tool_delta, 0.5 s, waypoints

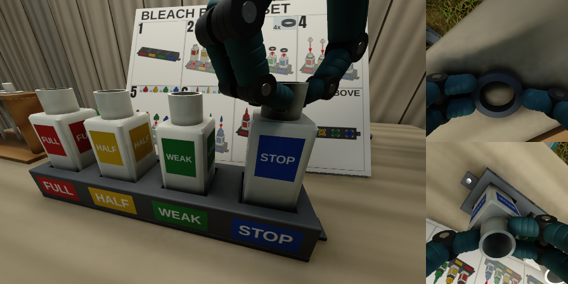R 53 25 119, -6 100 -1, -90 -6 -43, 21, tips 0 -21 129, 12 17 130, -12 18 131. L -433 149 185, 1 100 -1, -59 2 81, 37, tips 0 29 129, 12 -25 130, -12 -26 130. Base. Head 0 25. Camera 148, 0 42 91, 100 0 0

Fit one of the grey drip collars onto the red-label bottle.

R500500508500500499503t500499499i500502500m500502500 L496496482500500501485t500493499i500505499m500505498 B500500500
